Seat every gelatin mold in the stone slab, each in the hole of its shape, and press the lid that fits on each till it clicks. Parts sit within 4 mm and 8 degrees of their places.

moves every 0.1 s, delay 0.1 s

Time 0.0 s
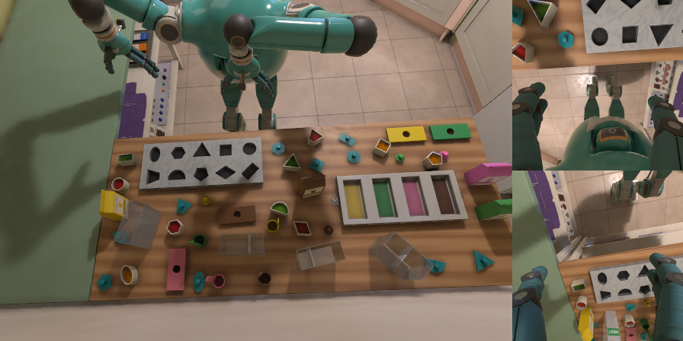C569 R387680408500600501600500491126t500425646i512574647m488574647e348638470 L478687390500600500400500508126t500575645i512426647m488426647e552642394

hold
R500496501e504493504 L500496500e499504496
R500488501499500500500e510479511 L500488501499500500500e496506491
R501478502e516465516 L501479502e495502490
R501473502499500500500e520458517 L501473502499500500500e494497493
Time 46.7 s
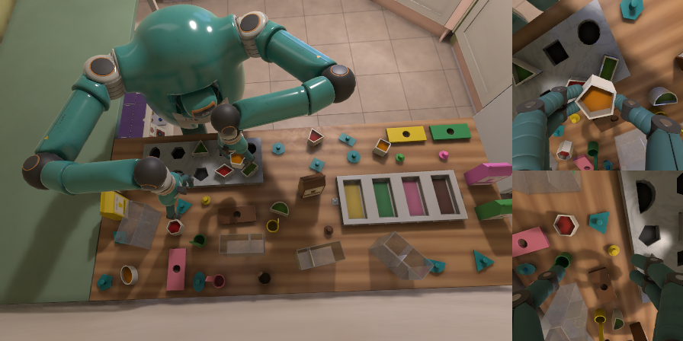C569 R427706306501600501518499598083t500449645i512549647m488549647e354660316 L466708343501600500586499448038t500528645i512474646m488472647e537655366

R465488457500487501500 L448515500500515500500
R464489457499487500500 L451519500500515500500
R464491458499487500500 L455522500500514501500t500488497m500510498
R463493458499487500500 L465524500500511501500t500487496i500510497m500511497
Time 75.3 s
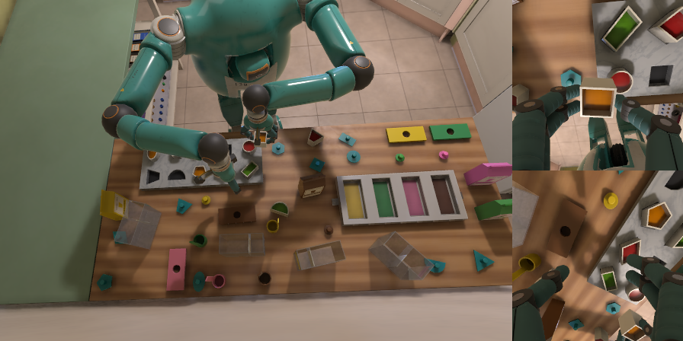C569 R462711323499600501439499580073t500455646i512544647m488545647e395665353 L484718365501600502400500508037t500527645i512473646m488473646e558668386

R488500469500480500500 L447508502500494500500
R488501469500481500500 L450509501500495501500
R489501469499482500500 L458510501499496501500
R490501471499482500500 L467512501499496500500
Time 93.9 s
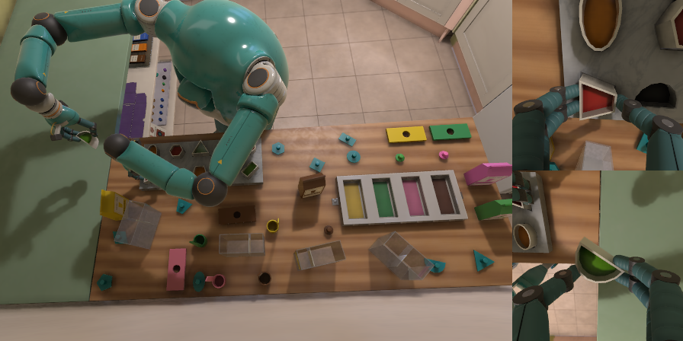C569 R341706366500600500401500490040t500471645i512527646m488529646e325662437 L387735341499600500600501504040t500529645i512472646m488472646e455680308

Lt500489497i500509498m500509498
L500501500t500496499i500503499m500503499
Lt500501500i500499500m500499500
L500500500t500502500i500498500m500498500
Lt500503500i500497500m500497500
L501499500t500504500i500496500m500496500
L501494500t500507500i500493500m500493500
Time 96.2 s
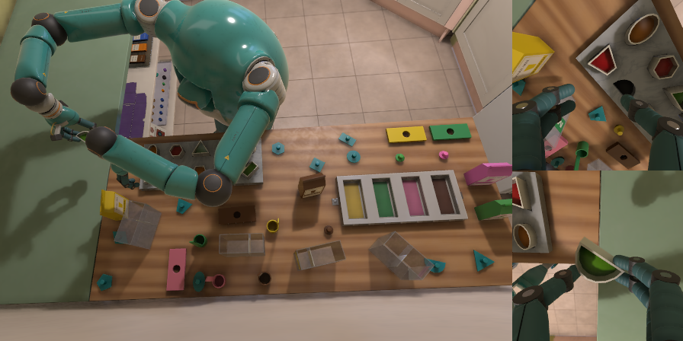C569 R341706366500600500401500490040t500471645i512527646m488529646e325662437 L392711333499600500563501578058t500538646i512463647m488464646e460667304

L504489489500481499500e507486498
L505489487500481499500e509480498
L506488486500481500500e511484497
L507489485500481500500
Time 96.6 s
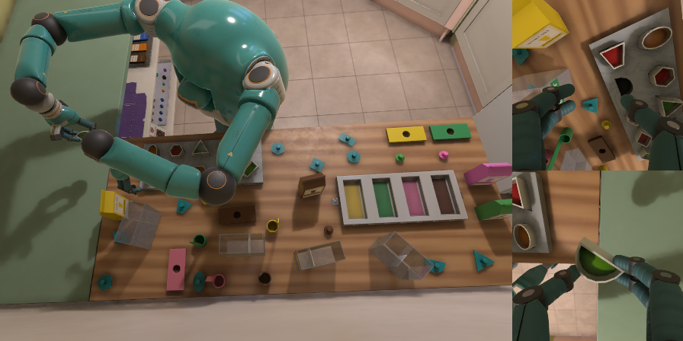C569 R341706366500600500401500490040t500471645i512527646m488529646e325662437 L394706328500600500538500593058t500538646i512463647m488464646e464661304

R501500499 L507490484500481500500
R505499498500499500500 L507490482499481500500
R511500496500497500500 L508490481499481500500
R519501493500495500500 L508491479500481500500
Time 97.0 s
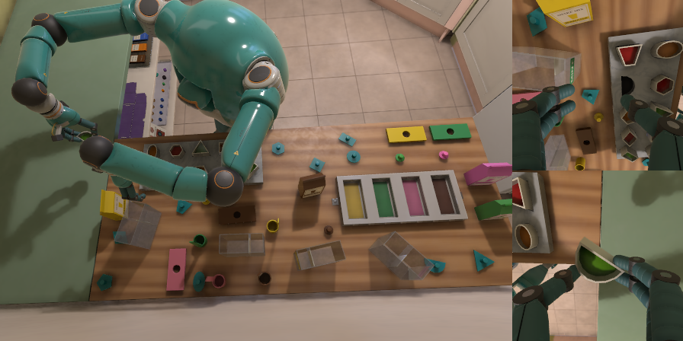C569 R343706365500600500401500489040t500471645i512527646m488529646e325662436 L397702320500600499510501599058t500538646i512463647m488464646e468658302

R527502490500493500500 L508493479500481500500
R537503486500491500500 L508495479500481499500
R544504483500489500500 L508496480500481499500
R548504482499488500500 L508496480500481500500
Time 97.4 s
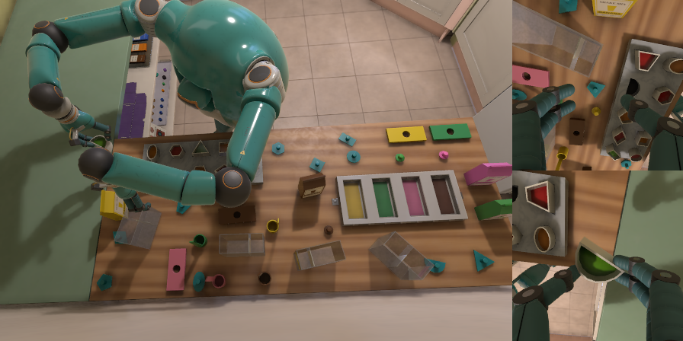C569 R356707361500600500403500477040t500471645i512527646m488529646e327663429 L401699311500600500481500598058t500538646i512463647m488464646e473657301

R550505481499488500500 L508497480500481500500
R551505480500487499500 L507499480500481500500
R551507480500487499500 L507500481499481500500
R550510481500488500500 L507500481499481500500
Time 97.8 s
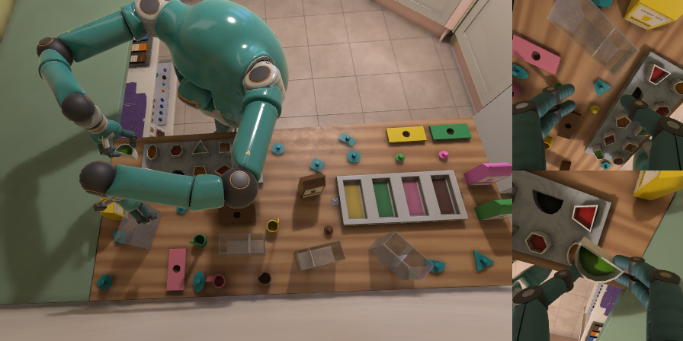C569 R378709353501600500409501459040t500471645i512527646m488529646e333665414 L404698303500600500454500589058t500538646i512463647m488464646e477656300

R549514482499488500500 L507500481500480500500
R546519482499488499500 L507501481500481500500
R542522484500489499500 L507502481500481500500
R533524487500491500500 L507502481499481500500
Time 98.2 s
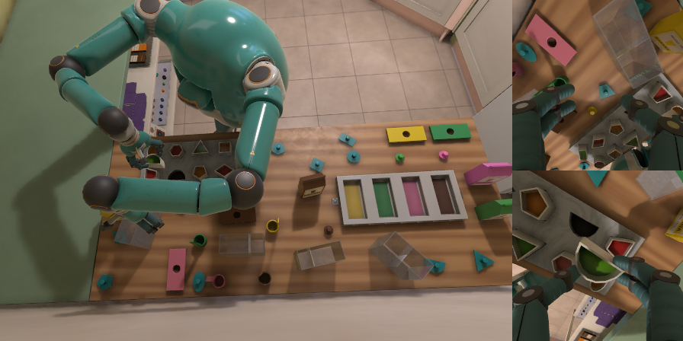C569 R399716346501600500418501443040t500471645i512527646m488529646e344668399 L407698295500600500431500572058t500538646i512463647m488464646e480656300

R524524491499493500500 L507502482499481500500
R514521495 L507503482500481500500
R506515498 L507503482500481500500
R501508499500499500500 L508504482500481500500
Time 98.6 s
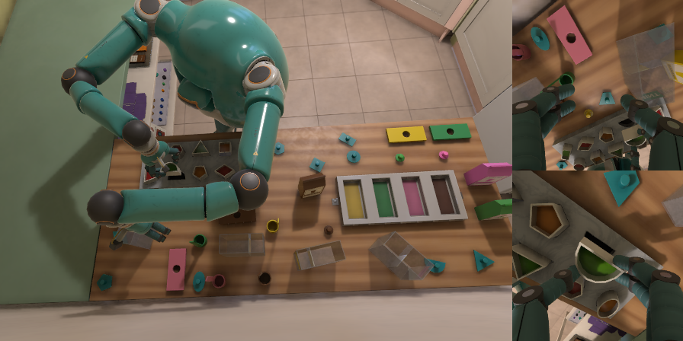C569 R408725343501600499422500437040t500471645i512527646m488529646e352673392 L410699287500600500413500549058t500538646i512463647m488464646e483656299

R500502500 L508505482500481500500
L508506482500480499500
R500500500 L509507483499481499500
L509508483499481500500e506499499
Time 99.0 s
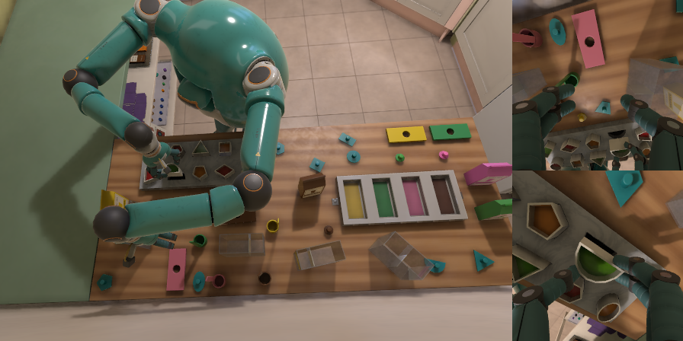C569 R408727343501600499423500436040t500471645i512527646m488529646e352674392 L414701279501600501402501522058t500538646i512463647m488464646e485657299

L509509483500481500500
L509509483500481500500
L510511484499481500500
L510511484499481500500
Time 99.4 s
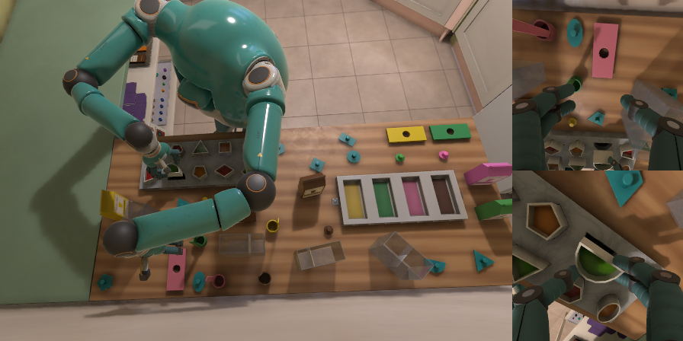C569 R408727343501600499423500436040t500471645i512527646m488529646e352674392 L418705272501600500400501494058t500538646i512463647m488464646e487658299

L511511484500481500500
L511513485500481500500
L511514485500481500500
L511515485499481500500
